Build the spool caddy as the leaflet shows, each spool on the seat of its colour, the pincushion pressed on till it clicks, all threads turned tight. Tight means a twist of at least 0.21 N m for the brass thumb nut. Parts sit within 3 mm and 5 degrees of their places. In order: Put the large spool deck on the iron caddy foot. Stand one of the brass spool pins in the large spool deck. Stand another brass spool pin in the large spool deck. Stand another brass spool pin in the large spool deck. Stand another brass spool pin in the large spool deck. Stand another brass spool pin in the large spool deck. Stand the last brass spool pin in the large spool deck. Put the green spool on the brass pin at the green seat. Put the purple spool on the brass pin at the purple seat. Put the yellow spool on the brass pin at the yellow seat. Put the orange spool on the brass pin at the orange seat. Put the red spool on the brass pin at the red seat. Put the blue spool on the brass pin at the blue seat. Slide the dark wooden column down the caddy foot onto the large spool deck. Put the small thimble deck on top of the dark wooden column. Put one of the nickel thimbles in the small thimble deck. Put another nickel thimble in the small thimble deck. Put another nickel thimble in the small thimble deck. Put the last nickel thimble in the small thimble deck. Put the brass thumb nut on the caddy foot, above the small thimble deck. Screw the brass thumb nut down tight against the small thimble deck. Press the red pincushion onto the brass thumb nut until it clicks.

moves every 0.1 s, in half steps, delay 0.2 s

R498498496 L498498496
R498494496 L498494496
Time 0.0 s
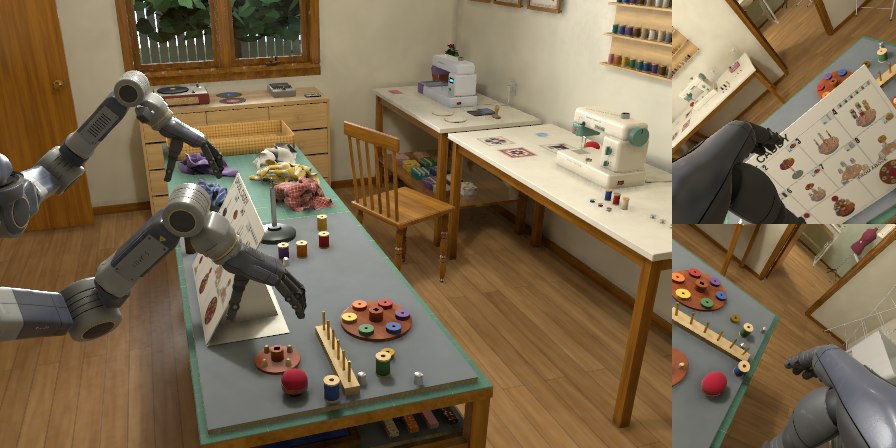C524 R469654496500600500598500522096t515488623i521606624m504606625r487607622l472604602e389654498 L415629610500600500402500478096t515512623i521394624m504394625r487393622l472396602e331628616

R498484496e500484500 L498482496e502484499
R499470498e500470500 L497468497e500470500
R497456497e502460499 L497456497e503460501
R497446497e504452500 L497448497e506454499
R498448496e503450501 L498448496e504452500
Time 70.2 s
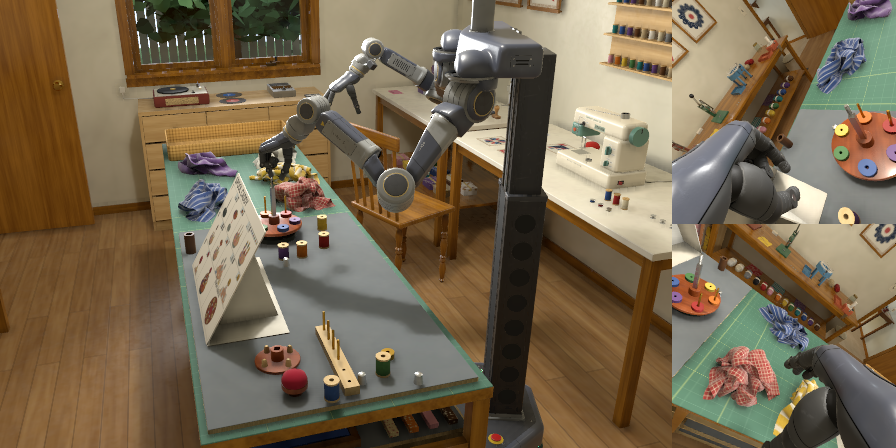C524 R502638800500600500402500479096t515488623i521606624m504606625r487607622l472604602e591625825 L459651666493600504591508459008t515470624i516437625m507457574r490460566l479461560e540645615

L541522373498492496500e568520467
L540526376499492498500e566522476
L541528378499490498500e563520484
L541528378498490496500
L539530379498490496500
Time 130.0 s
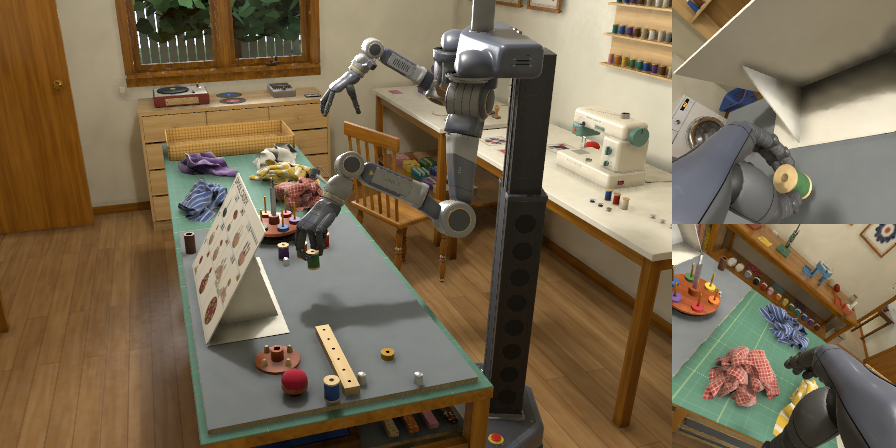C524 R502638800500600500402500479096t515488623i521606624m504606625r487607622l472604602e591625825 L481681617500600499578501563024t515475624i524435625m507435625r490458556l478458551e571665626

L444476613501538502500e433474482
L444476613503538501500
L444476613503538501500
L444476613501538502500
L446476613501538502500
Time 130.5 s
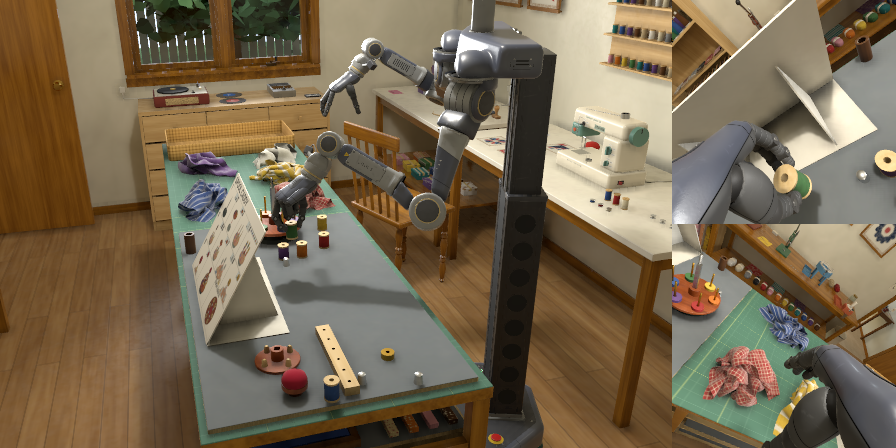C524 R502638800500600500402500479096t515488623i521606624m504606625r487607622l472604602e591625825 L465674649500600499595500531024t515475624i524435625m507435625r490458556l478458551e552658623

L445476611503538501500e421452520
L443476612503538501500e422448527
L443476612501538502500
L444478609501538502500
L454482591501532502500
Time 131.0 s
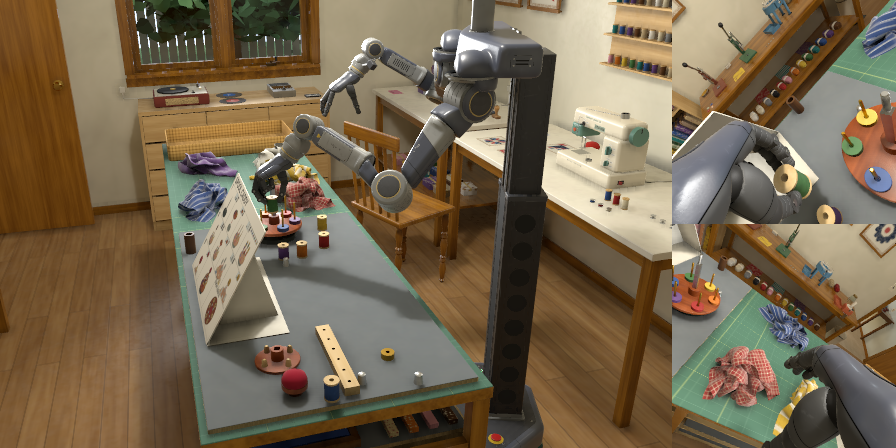C524 R502638800500600500402500479096t515488623i521606624m504606625r487607622l472604602e591625825 L449668681500600499600500495024t515475624i524435625m507435625r490458556l478458551e531645631

L465486569501524502500
L483492534503512501500
L496496506
hold
L501498493501500502500
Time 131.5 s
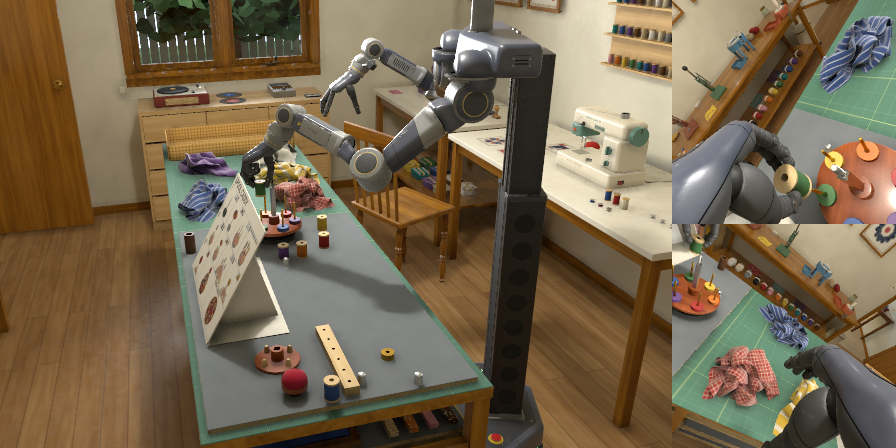C524 R502638800500600500402500479096t515488623i521606624m504606625r487607622l472604602e591625825 L442666698501600499597499476024t515475624i524435625m507435625r490458556l478458551e522637640

hold
L501504497501500502500
L500522496507500501500
L500538491511500499500
L499542489509500500500
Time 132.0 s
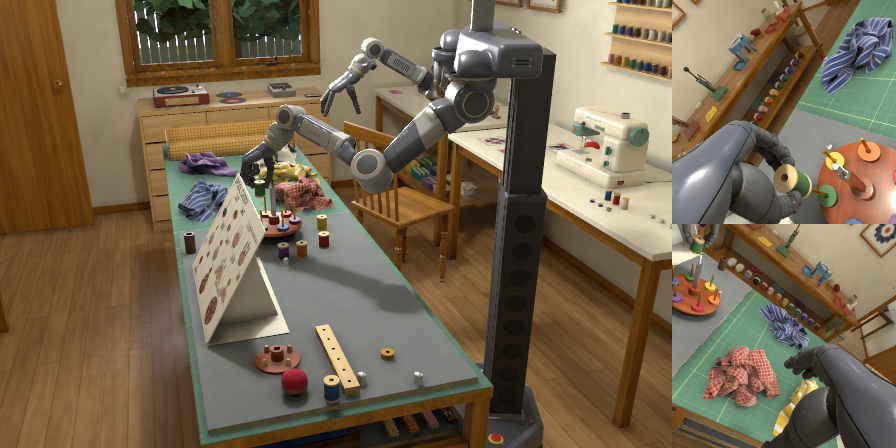C524 R502638800500600500402500479096t515488623i521606624m504606625r487607622l472604602e591625825 L441669697500600503597501476024t515475624i524435625m507435625r490458556l478458551e523639639

L500536491507500501500
L501528493e506506495
L503522497m499504499r500499500
L502524499
L502534499
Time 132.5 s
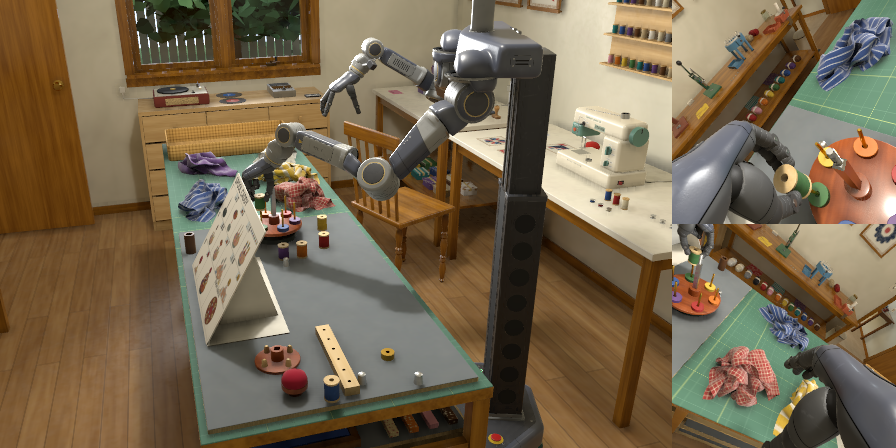C524 R502638800500600500402500479096t515488623i521606624m504606625r487607622l472604602e591625825 L441677696500600507597502476024t515475624i524435625m506435625r490458556l478458551e527643637

L501546497
L504554498
L504544498
L503528497
L501510497
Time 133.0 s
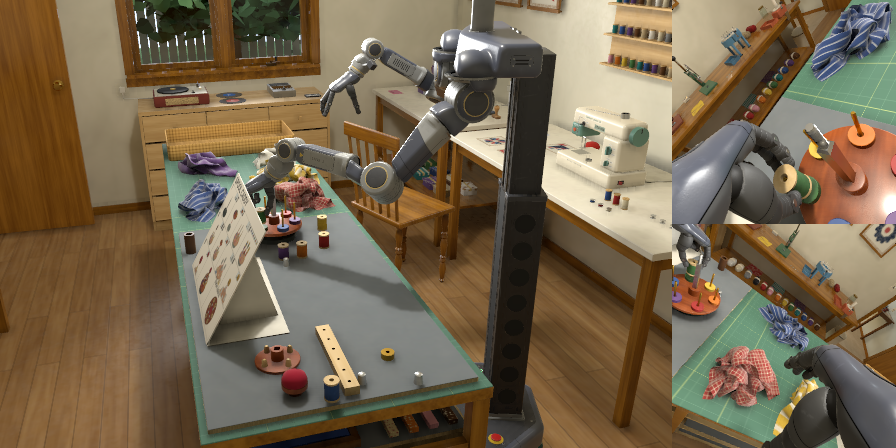C524 R502638800500600500402500479096t515488623i521606624m504606625r487607622l472604602e591625825 L441689696500600507597502476024t515475624i524435625m506435625r490457556l478458551e530646639

hold
hold
hold
hold
hold
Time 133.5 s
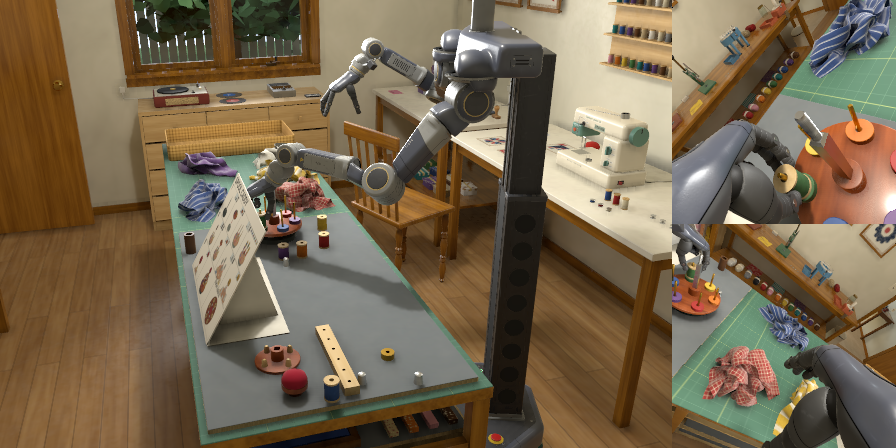C524 R502638800500600500402500479096t515488623i521606624m504606625r487607622l472604602e591625825 L441691696499600507597502476024t515475624i524435625m506435625r490457556l478458551e530647639

L503498497
hold
hold
hold
hold
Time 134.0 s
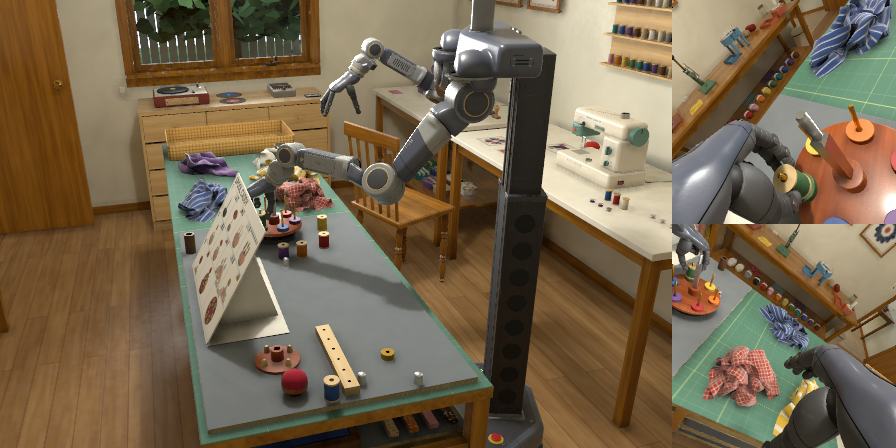C524 R502638800500600500402500479096t515488623i521606624m504606625r487607622l472604602e591625825 L441691696500600507597502476024t515475624i524435625m506435625r490457556l478458551e530647639

hold
hold
L501500497500498500500t501490498i499507498
Lt500496499i500503499m500501499
Lt500501500i500499500m500499500
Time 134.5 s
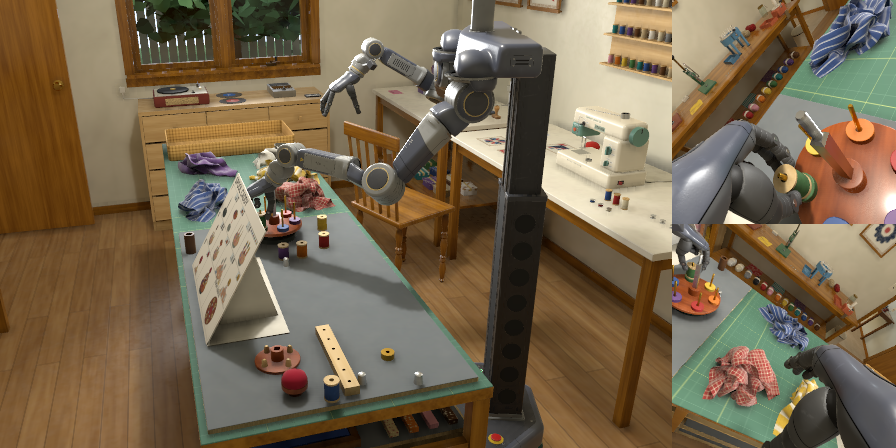C524 R502638800500600500402500479096t515488623i521606624m504606625r487607622l472604602e591625825 L441691696500600507597502477024t515475624i524435625m506435625r490457556l478458551e530647639

L504498498502502499500t500502500i500498500m500498500
L504496498t500503500i500496500m500497500
L501492497t500504500i500496500m500496500
L501476497t500507500i500491500m500491500r500500503l500500502
L503458497t500505500m500492500r500501504l501502505
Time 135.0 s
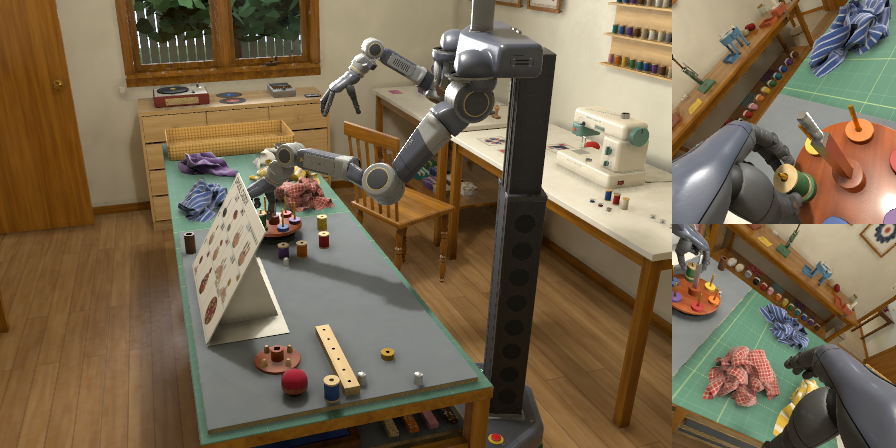C524 R502638800500600500402500479096t515488623i521606624m504606625r487607622l472604602e591625825 L441690696500600507597502476031t514478624i524431625m506432625r490457556l478458551e530647639

L505434496498506501500r500504505l500501503
L509418491496512502500r500502505l501502505e481474482
L526430466496516500500t501500500r500500504l500501504e499486463
L544462438496520500500r500499504e523508450
L553514428497522499500m501500500r500500502
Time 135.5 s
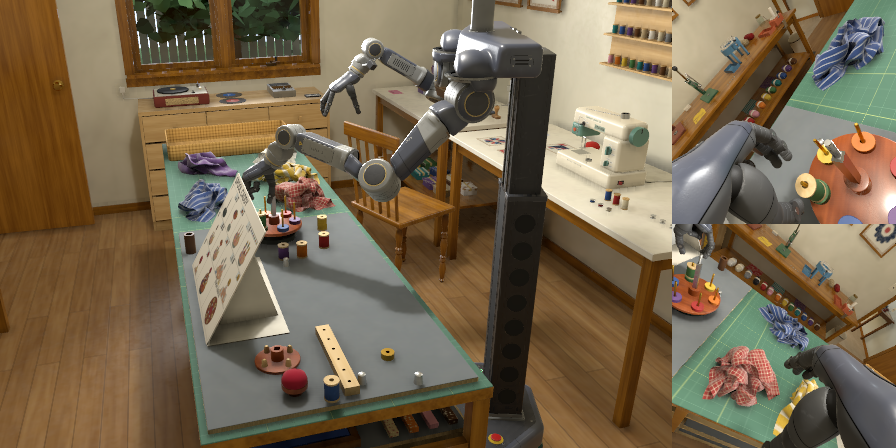C524 R502638800500600500402500479096t515488623i521606624m504606625r487607622l472604602e591625825 L444673691500600505594502467044t515483624i524424626m506424625r490459563l478461558e528643634

L555560427497522499500r500500502l501500501
L551584433496522500500r500501501
L543586441496522500500
L534574454496518500500
L524558467497514499500
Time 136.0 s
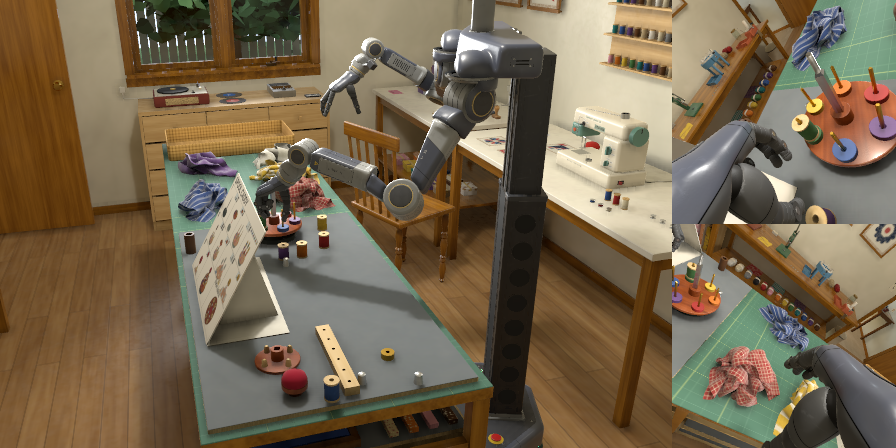C524 R502637800500600500402500479096t515488623i521606624m504606625r487607622l472604602e591625825 L456688674500600501587501450044t515483624i524424626m507424625r490460566l479461559e545654624

L514532483
L506510495500502500500
hold
hold
L502514499
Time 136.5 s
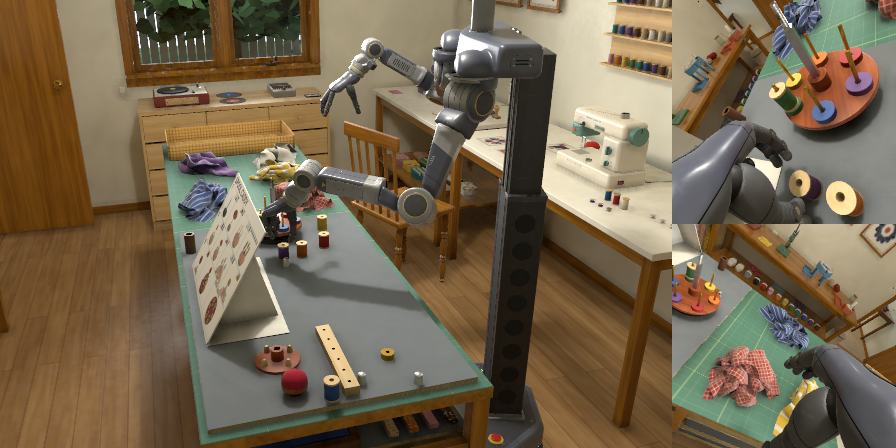C524 R502638800500600500402500479096t515488623i521606624m504606625r487607622l472604602e591625825 L459696670500600500583500444044t515483624i524424626m507424625r490460566l479461559e550657624

L502532499e502502499
L504538500
L504534498
L503520501
L502506499
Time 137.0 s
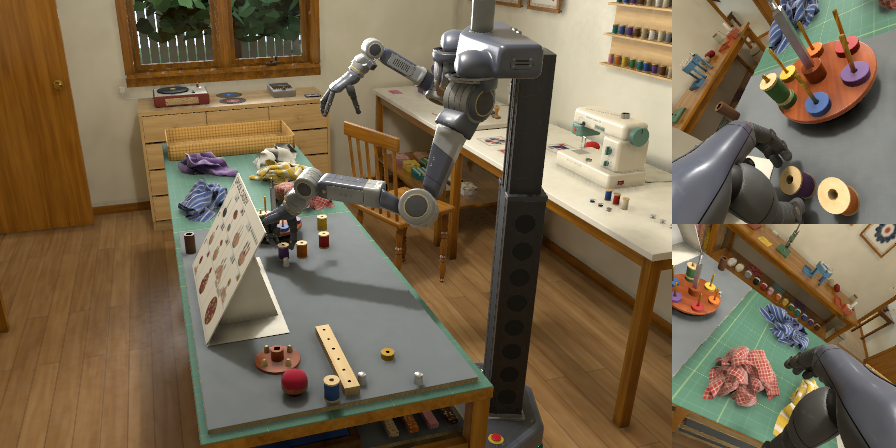C524 R502638800500600500402500479096t515488623i521606624m504606625r487607622l472604602e591625825 L460703670500600500583500444044t515483624i524424626m507424625r490460566l479461559e551658624

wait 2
Lt500495500i500505500m500505500
hold
Li500505500
Lt500497500i500506500m500505500
Lt500497500i500506500m500505500
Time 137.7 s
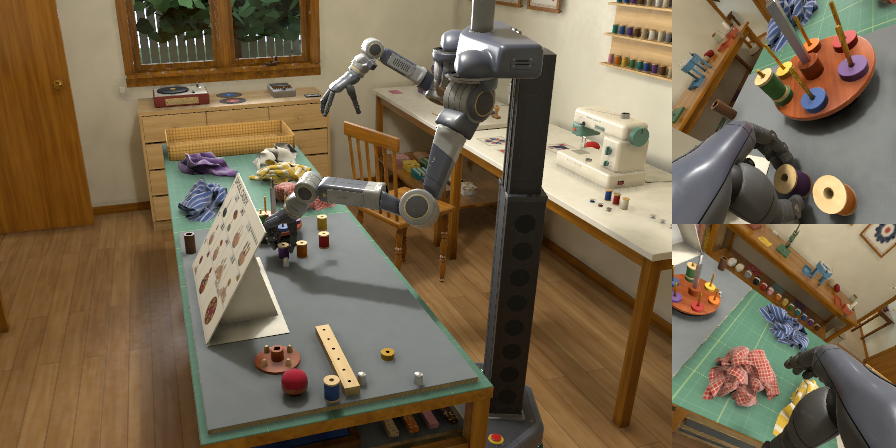C524 R502638800500600500402500479096t515488623i521606624m504606625r487607622l472604602e591625825 L459704670500600500583500444035t515479624i524428626m507429625r490460566l479461559e552658624

Li500506500m500505500
Lt500497500i500506500m500505500
Lt500501500i500506500m500505500
Li500502500m499500500
Lt500494499i499503499m500501499
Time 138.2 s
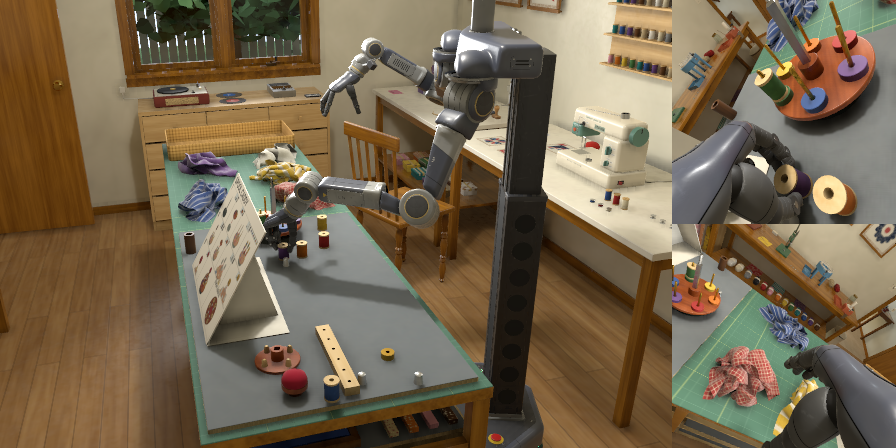C524 R502638800500600500402500479096t515488623i521606624m504606625r487607622l472604602e591625825 L459704670500600500583500444027t515477624i524436626m507435625r490460566l479461559e552658624

Lt501486497i499504498m500502498r500500497l500500498
Lt501483497i499506498m500506498
L502482505t502486497r500500497l501500497
L506452517t502486497i499508498m499507498r500500497
L508426538l501499498
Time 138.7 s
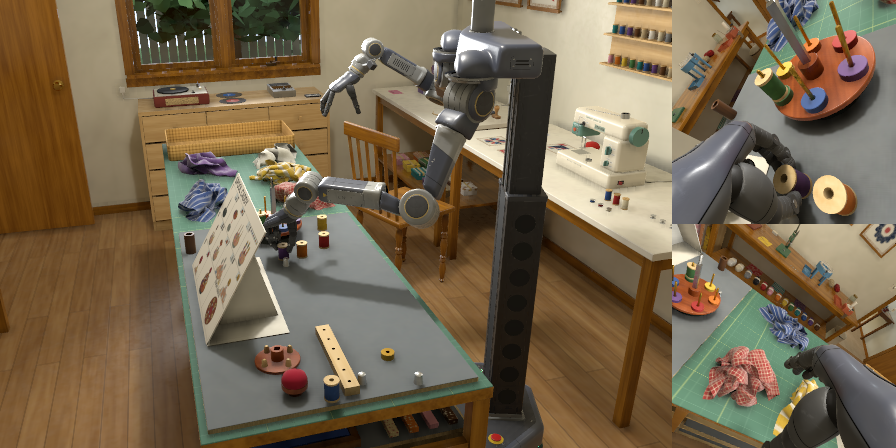C524 R502638800500600500402500479096t515488623i521606624m504606625r487607622l472604602e591625825 L460703671500600500583500444024t515475624i524436626m506435625r490460563l479461557e551658624

L512412565r500500497l500500498
L514408584r500500497l500500498
L513408591e440466518
L515412594r500499497l500499498e435460525
L515416596e433458537
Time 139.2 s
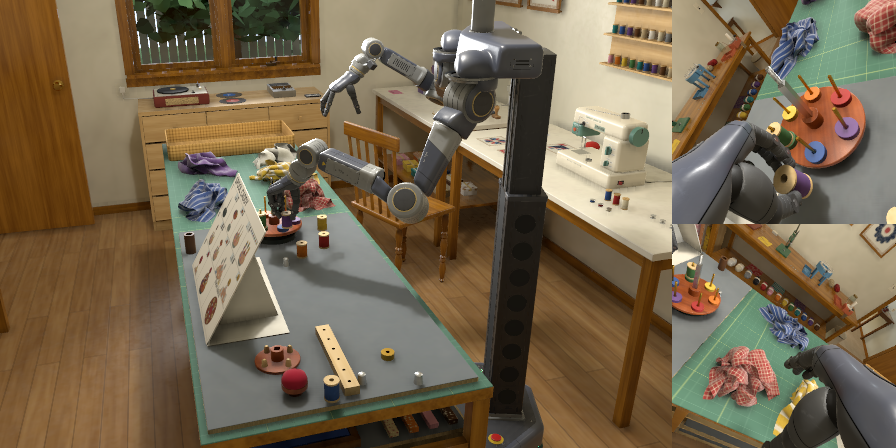C524 R502638800500600500402500479096t515488623i521606624m504606625r487607622l472604602e591625825 L462680689500600500583500445024t515475624i524436626m506435625r490460559l479460554e541653627

L515432586
L514460569r500499499l500499498
L509484544
L503494516
L502498499r499499499
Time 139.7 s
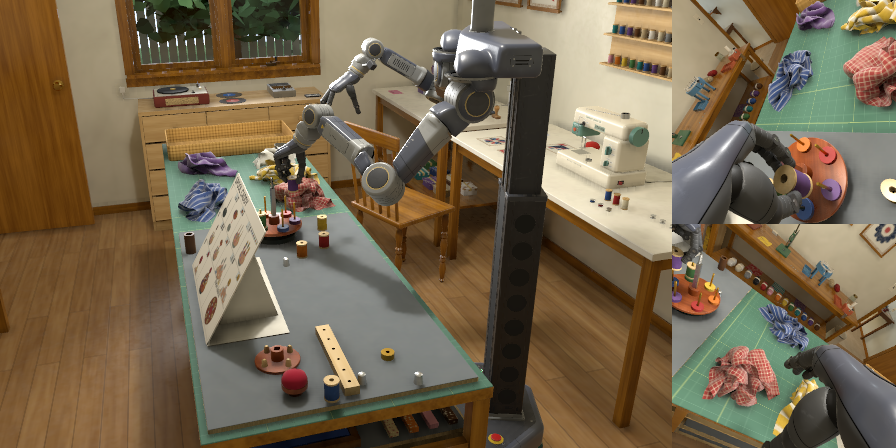C524 R502638800500600500402500479096t515488623i521606624m504606625r487607622l472604602e591625825 L465666710500600500583500445024t515475624i524436626m506435625r490459557l478459551e529645636

hold
hold
L504520498501500502500
L504540498503500503500
L503544497
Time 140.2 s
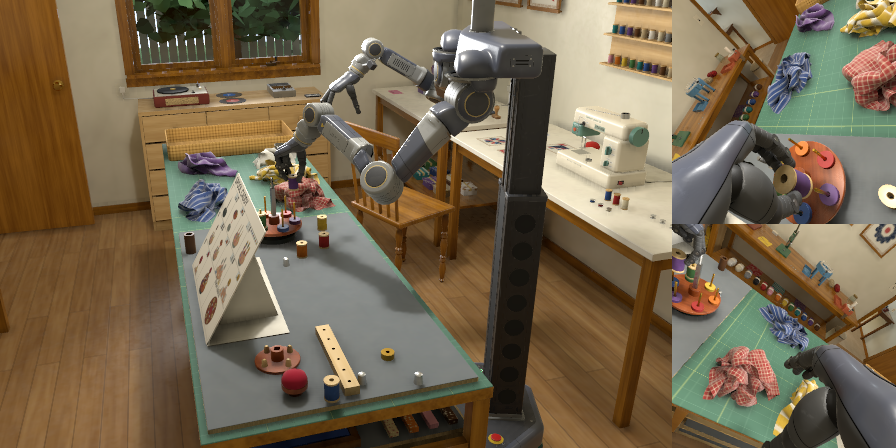C524 R502638800500600500402500479096t515488623i521606624m504606625r487607622l472604602e591625825 L465667710500600500583500445024t515475624i524436626m506435625r490458556l478459551e530646637

L500536496
L501528497501500502500
L504522498
L501524497
L501534497
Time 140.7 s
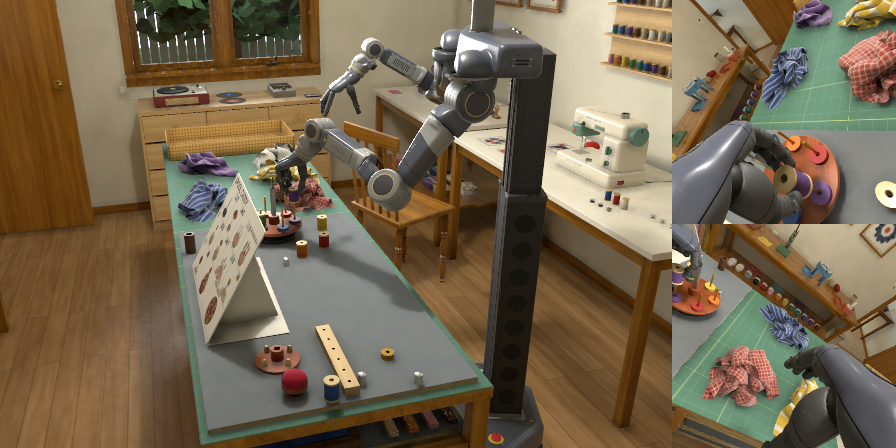C524 R502638800500600500402500479096t515488623i521606624m504606625r487607622l472604602e591625825 L465677710498600502583502444024t515475624i524436626m506435625r490458556l478459551e534650636

L503548497e513510499
L503554497
L501544497
L502526499
L504512498
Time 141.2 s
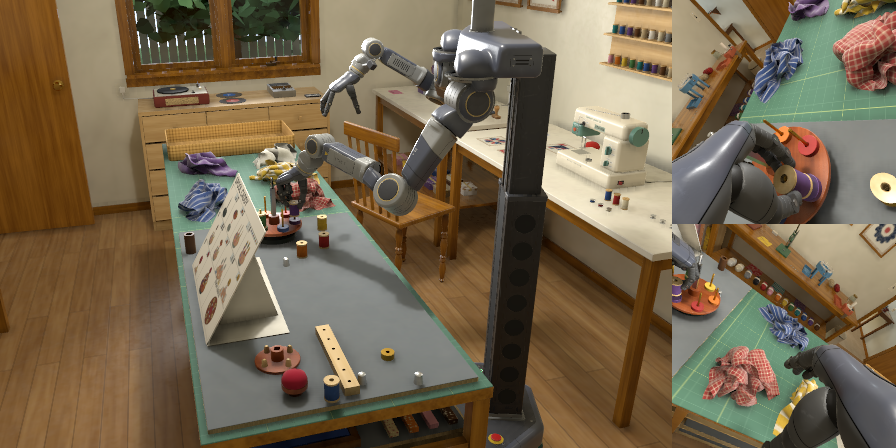C524 R502638800500600500402500479096t515488623i521606624m504606625r487607622l472604602e591625825 L465689710498600502583502445024t515475624i524436626m506435625r490458556l478459551e538654636

hold
hold
hold
Lt501493499i499504499m500504499
L502500499500498500500t499500500i500501500m500501500
Lt500502500i500498500m500498500
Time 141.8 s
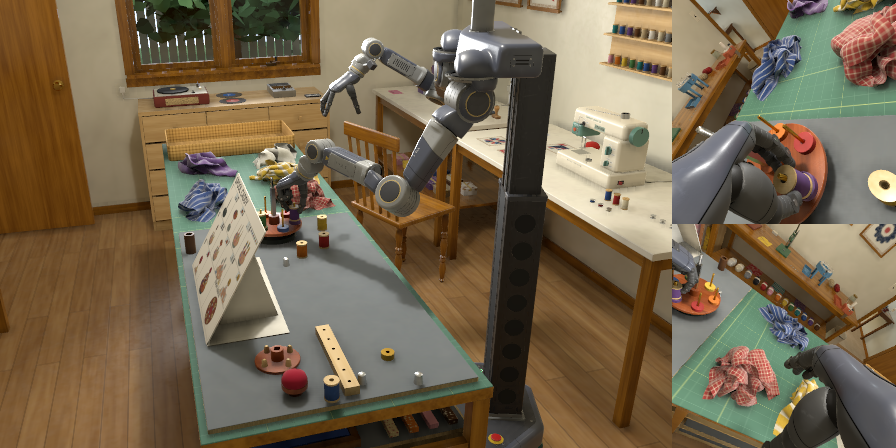C524 R502638800500600500402500479096t515488623i521606624m504606625r487607622l472604602e591625825 L465691710498600502583502445025t515476624i524436626m506435625r490458556l478459551e539654637

L501500497500502500500t500502500i500497500m500497500
L503498497t500503500i500496500m500496500
L503492497t500507500i500489500m500491500r500501502l500501501
L504474498t500506500m500491500r501503503l501503503
L504456500t500503500r500501506l501502505
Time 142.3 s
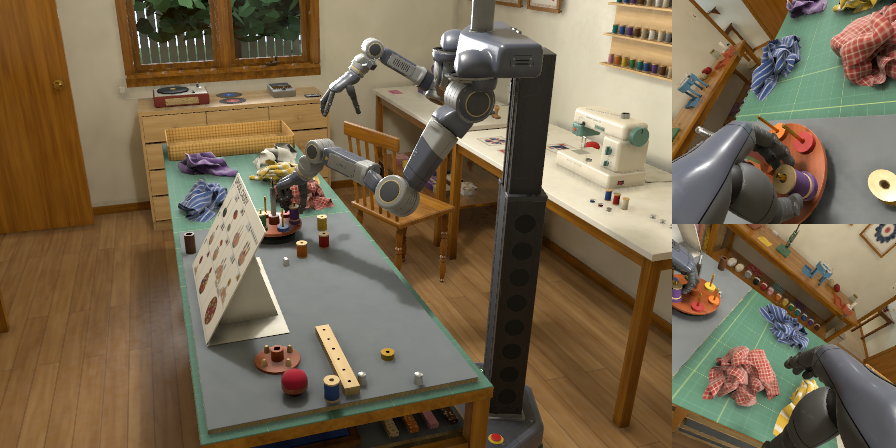C524 R502638800500600500402500479096t515488623i521606624m504606625r487607622l472604602e591625825 L465690710499600501583502444034t515480624i524431626m506430625r490458556l478459551e539654636

L517458508500506500500
L532470516500514500500r500500503l500500503
L544494524499518498500r500500502l500499503
L554516528499522498500r500500502
L561536534499526498500r500499503l500500502e517514499
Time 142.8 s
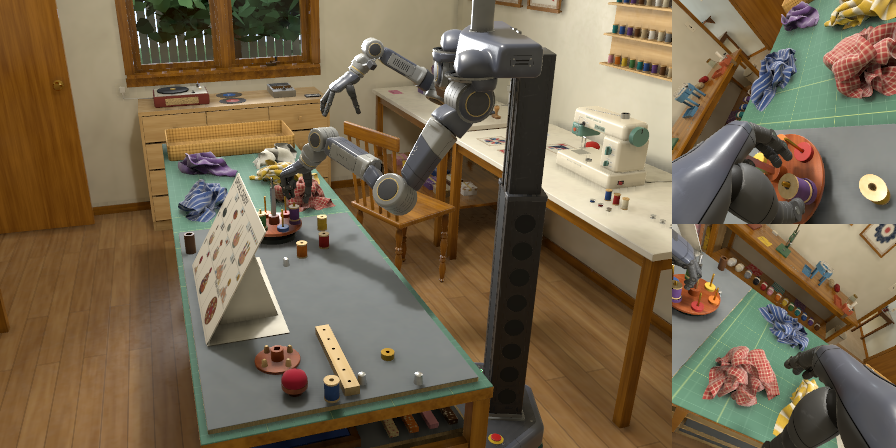C524 R502638800500600500402500479096t515488623i521606624m504606625r487607622l472604602e591625825 L471683714499600501578502437044t515483624i524424626m506424625r490460563l478461557e538653636

L562546535497528499500r500500502
L552552527497526499500r500500502l500500501
L537548518500522500500l501500501
L519530507500514500500
hold
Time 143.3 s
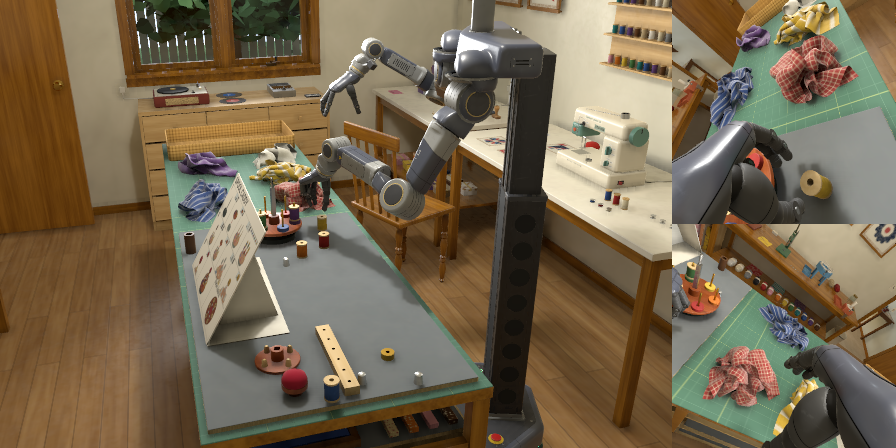C524 R502638800500600500402500479096t515488623i521606624m504606625r487607622l472604602e591625825 L485695722500600500561500421044t515483624i524424626m506424625r490460566l478461559e543657637

L501500497
hold
L502500499
L502514499
L502530499
L502538499
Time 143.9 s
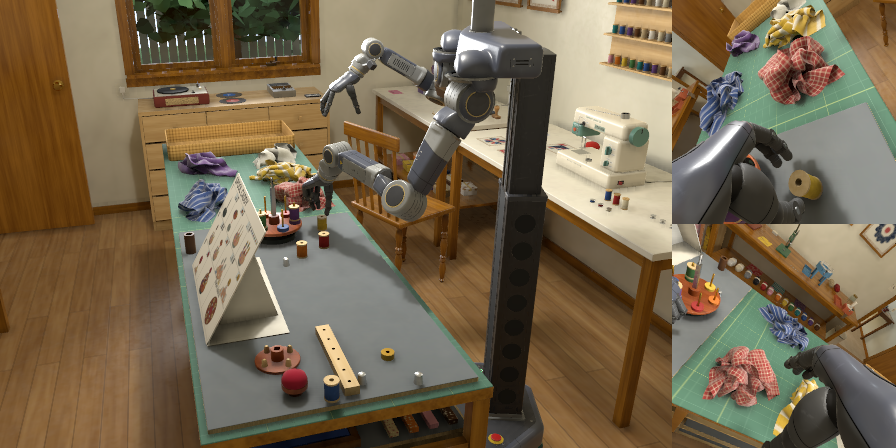C524 R502638800500600500402500479096t515488623i521606624m504606625r487607622l472604602e591625825 L486697722500600499559500419044t515483624i524424626m506424625r490460566l479461559e544658637

L504534498
L504520498
hold
hold
hold
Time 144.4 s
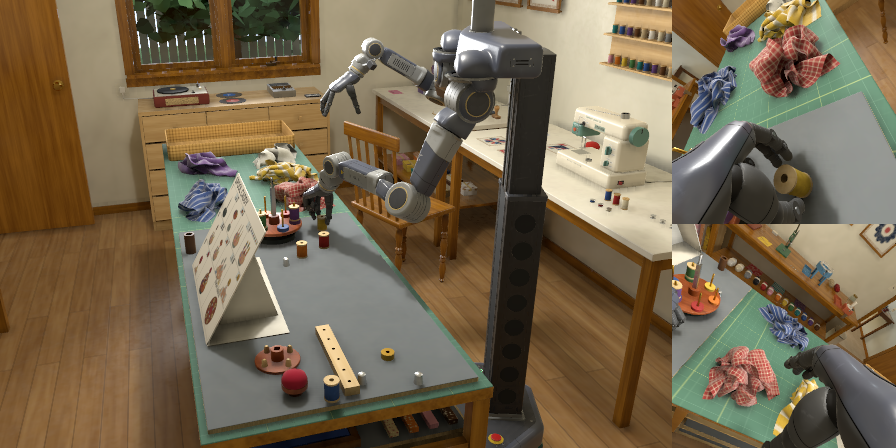C524 R502638800500600500402500479096t515488623i521606624m504606625r487607622l472604602e591625825 L486705722500600499559500419044t515483624i524424626m506424625r490460566l479461559e546659638

Lt500495500i500506500m500505500
hold
Lt500495500i500507500m500505500
Lt500496500i500507500m500505500
Lt500496500i500507500m500505500
Lt500496500i500507500m500505500
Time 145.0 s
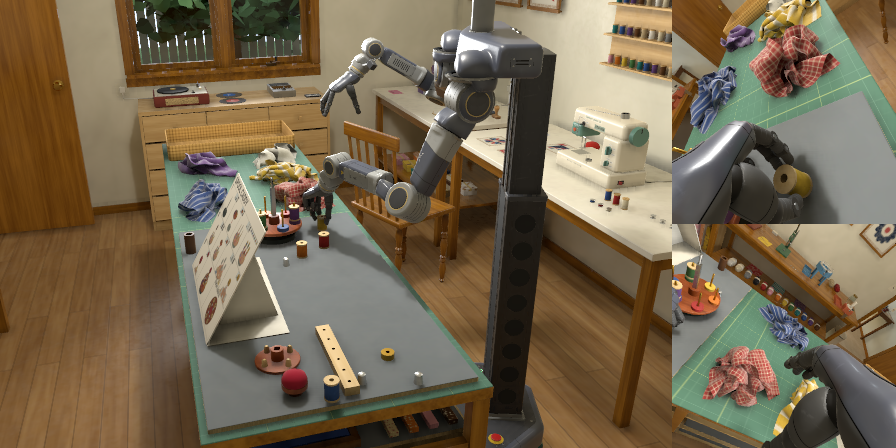C524 R502638800500600500402500479096t515488623i521606624m504606625r487607622l472604602e591625825 L486704722500600499559500419032t515478624i524431626m506429625r490460566l479461559e546659638

Lt500496500i499507500m500505500
Lt500501500i499502499m500505500
Lt500498500i499504499m500501500
Lt501491498i499505498m500502499r500500499l500500499
Lt502484496i499507498m500503498r500500497l500500497
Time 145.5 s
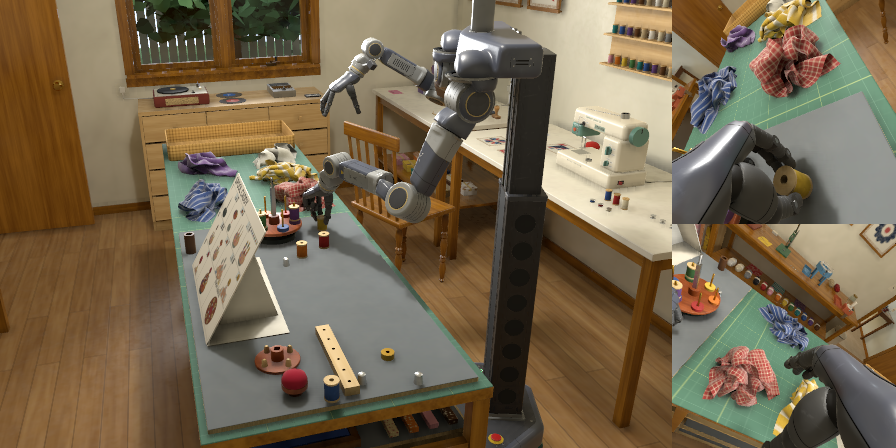C524 R502638800500600500402500479096t515488623i521606624m504606625r487607622l472604602e591625825 L486704723500600499559500419027t514478625i524437626m506435626r490460566l479461559e546659638

Lt502482496i499508498m500505498
L499490507502498499500t502484496i499509497r500500497
L490470522502494499500i499510497m500507497r500500497l501499498
L471452533500490500500l501499498
L448438539498484501500r500500497l501499498
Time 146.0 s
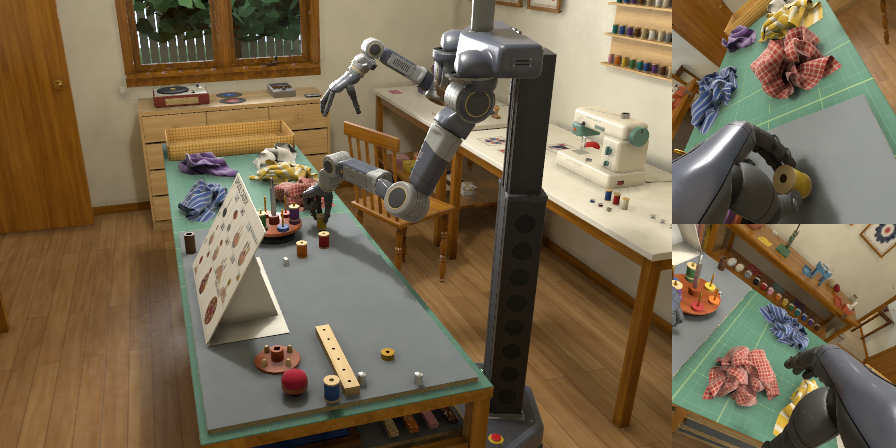C524 R502638800500600500402500479096t515488623i521606624m504606625r487607622l472604602e591625825 L485702725500600500561500421024t515475624i524437626m506435625r490460562l479460556e543658639

L430428534501480502500r500500497l500500498e428446539
L421422520501478502500
L416422503501478502500m500506498r500499497l500500498
L415422493501480502500
L416424484500480500500
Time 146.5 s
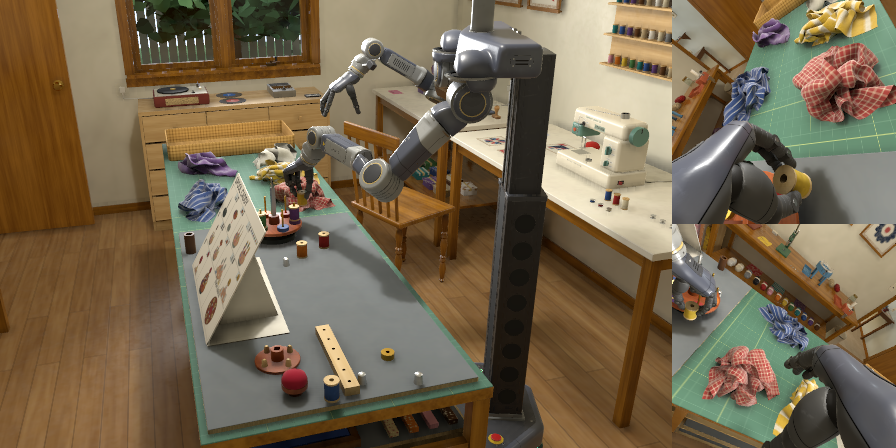C524 R502638800500600500402500479096t515488623i521606624m504606625r487607622l472604602e591625825 L465683732500600499574500433024t515475624i525437626m506435625r490460558l479460553e526644649

L416428475500478500500r500499499l500499499
L415434462501478502500
L418442450501478502500
L430460438501480502500r499499499l500499499e479458497
L451486430501482502500e489478481
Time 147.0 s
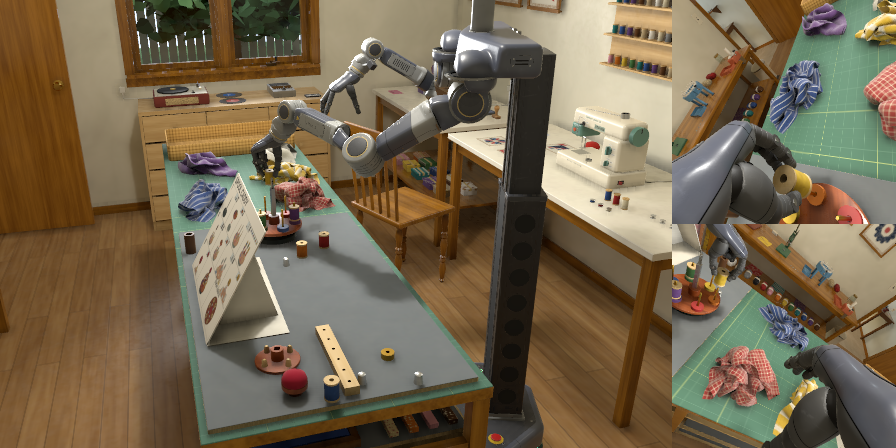C524 R502638800500600500402500479096t515488623i521606624m504606625r487607622l472604602e591625825 L441664724500600500586500449024t515475624i525437626m506435625r490458557l478459552e516629655

L473506435500486500500
L492516453500490500500
L501514473499494503500
L504506489
hold
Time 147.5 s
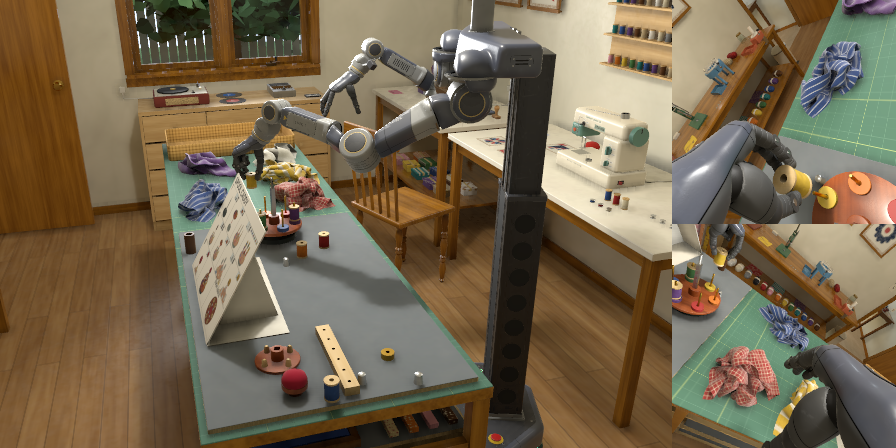C524 R502638800500600500402500479096t515488623i521606624m504606625r487607622l472604602e591625825 L433665711500600500592500460024t515475624i525437626m506435625r490458556l478458551e516628649

hold
hold
L503520497502500499500
L503540497
L503544497503500501500
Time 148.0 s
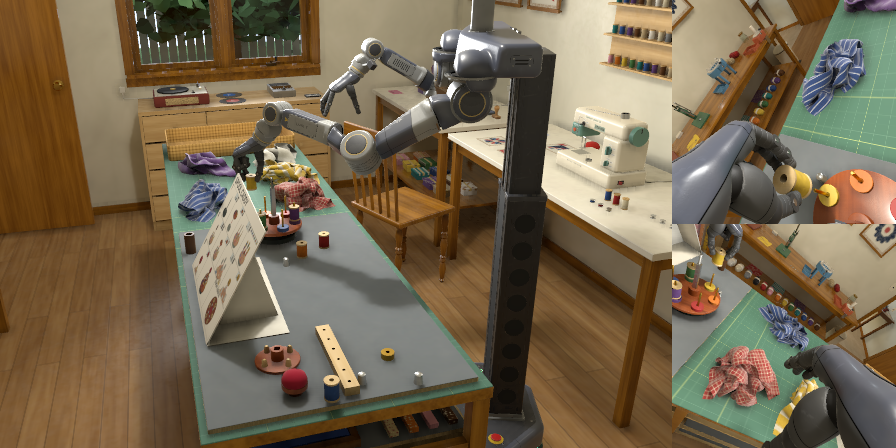C524 R502638800500600500402500479096t515488623i521606624m504606625r487607622l472604602e591625825 L433667711500600500592500460024t515475624i525437626m506435625r490458556l478458551e516629649

L503536497
L502526495
L503522497
L502526499
L502534499
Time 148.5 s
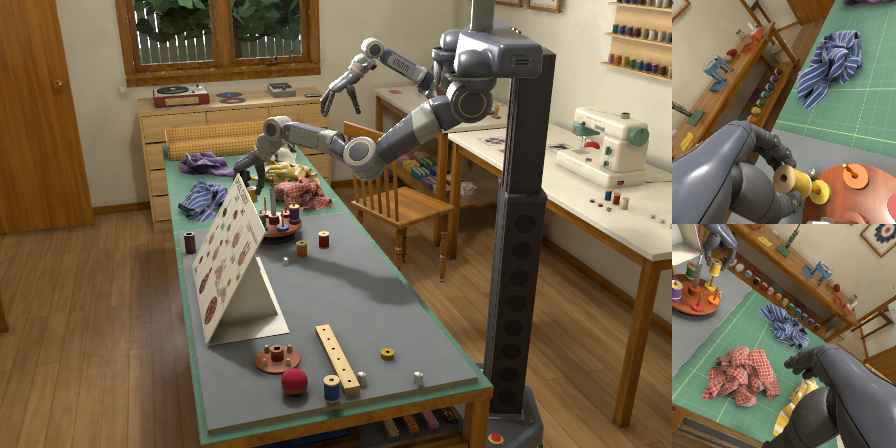C524 R502638800500600500402500479096t515488623i521606624m504606625r487607622l472604602e591625825 L433677710499600501592501460024t515475624i525437626m506435625r490458556l478458551e519633650

L503546497
L503554497
L504542498
L504526498
L503512497
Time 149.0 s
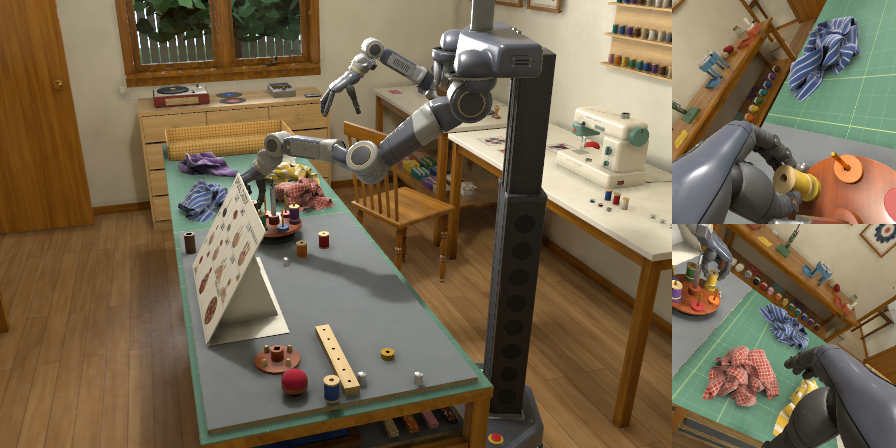C524 R502638800500600500402500479096t515488623i521606624m504606625r487607622l472604602e591625825 L433689710500600501592501460024t515475624i525437626m506435625r490458556l478458551e521637652

hold
hold
hold
hold
Lt501492499i499505499m500503499
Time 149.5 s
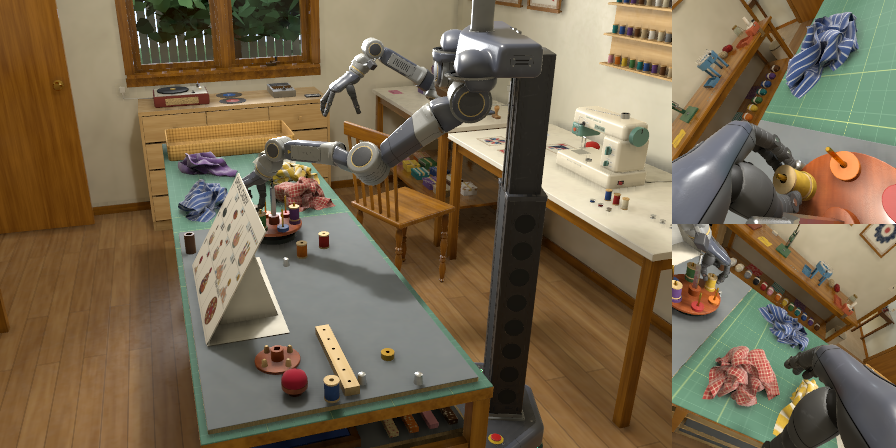C524 R502638800500600500402500479096t515488623i521606624m504606625r487607622l472604602e591625825 L433691710499600501592501460024t515475624i525437626m506435625r490458556l478458551e521637652

L502498499500498500500t499500500i500501500m500501500
Lt500502500i500498500m500498500
L503498497500502500500t500502500i500497500m500497500
L503498497t501503500i500496500m500496500
L504492498t500507500i500489500m500492500r500501502l500501501
L504476498t500506500i499489500m500492500r501503503l501502505
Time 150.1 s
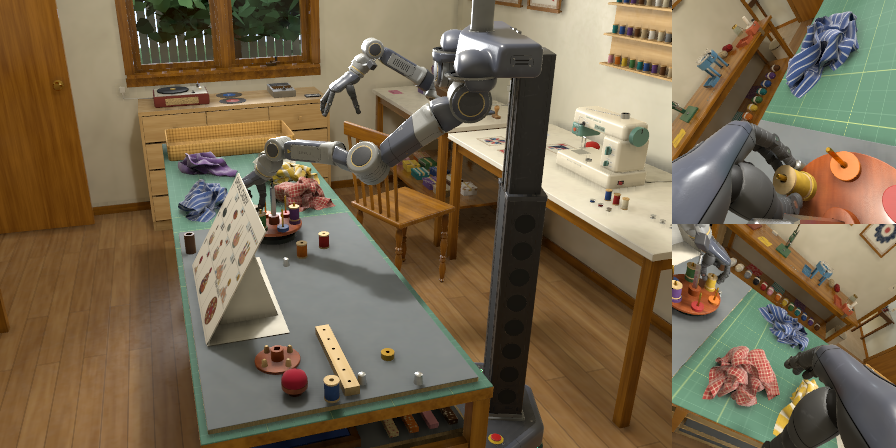C524 R502638800500600500402500479096t515488623i521606624m504606625r487607622l472604602e591625825 L433691710500600501591501460030t515478625i525434626m506432625r490458556l478458551e521637652

L503458497t500503500i499492499r500502506l500502503e492488488
L511436491500504500500r500501504l501502506e491486476
L523426478500510500500r500500503
L547444454500514500500r500500502l501501504
L573476429499516498500r500500502
